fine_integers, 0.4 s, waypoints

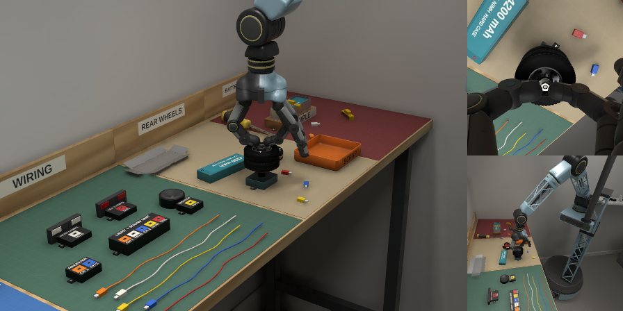R 286 651 99, 0 -1 -100, -16 -99 1, 6, tips 0 -16 158, 30 95 176, 0 14 160, -30 96 176. Base. Camera -1208 876 712, 92 -10 -39, -11 -99 -2
28637,65112,9905,31251,-2518,47,612,0,-1576,15810,3034,9501,17621,0,1366,16037,-3034,9560,17632,0,0,0

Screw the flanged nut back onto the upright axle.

28608,65078,9995,31274,2538,10,920,0,-1664,15806,3034,11627,16349,0,1515,16033,-3034,11871,16203,-5,2,0
